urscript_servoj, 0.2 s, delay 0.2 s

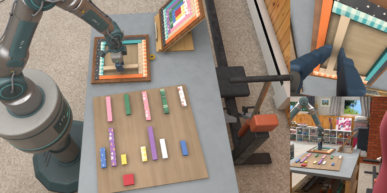R joints -40 32 120 2 24 25, 390 304 42, 3 4 -100, -22 98 3, 20. Torso joints 220. Base. Camera 693 -458 1163, -12 47 -88, 98 18 -4
servoj([-0.6932, 0.5670, 2.1026, 0.0371, 0.4238, 0.4400])
rq_move(199)
set_torso([0.220])
set_base([0.000, 0.000, 0.0000])

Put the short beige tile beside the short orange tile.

servoj([-0.6970, 0.5875, 2.1045, 0.0181, 0.4053, 0.4640])
rq_move(218)
